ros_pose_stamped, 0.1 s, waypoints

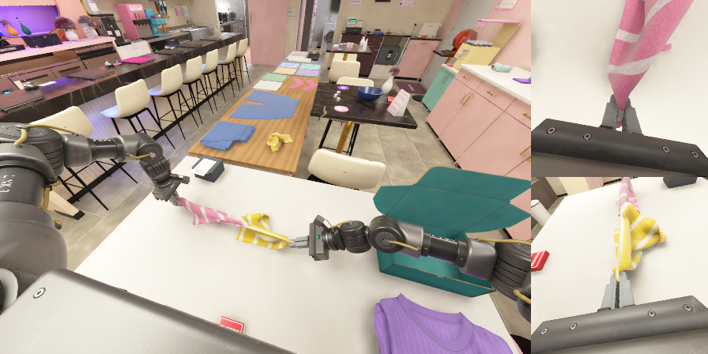R 423 0 61, -6 82 -57, 100 7 0, 3. L 482 521 52, 0 0 -100, -100 -7 0, 9. Base. Head 15 45. Camera 129 22 675, 68 18 -71, 26 -97 0
right_pose: {position: {x: 0.4230, y: 0.0005, z: 0.0606}, orientation: {x: -0.605, y: -0.649, z: -0.314, w: 0.338}}
right_gripper: {position: 0.0028}
left_pose: {position: {x: 0.4815, y: 0.5206, z: 0.0523}, orientation: {x: 0.731, y: -0.683, z: 0.000, w: 0.001}}
left_gripper: {position: 0.0094}
base: {forward: 0.0000, left: 0.0000, turn_left: 0.000}
head: {pan: 0.264, tilt: 0.785}

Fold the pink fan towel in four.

right_pose: {position: {x: 0.4236, y: 0.0000, z: 0.0598}, orientation: {x: -0.604, y: -0.651, z: -0.312, w: 0.339}}
right_gripper: {position: 0.0002}
left_pose: {position: {x: 0.4817, y: 0.5321, z: 0.0521}, orientation: {x: 0.733, y: -0.681, z: 0.001, w: 0.000}}
left_gripper: {position: 0.0062}
base: {forward: -0.0006, left: 0.0000, turn_left: 0.000}
head: {pan: 0.267, tilt: 0.785}
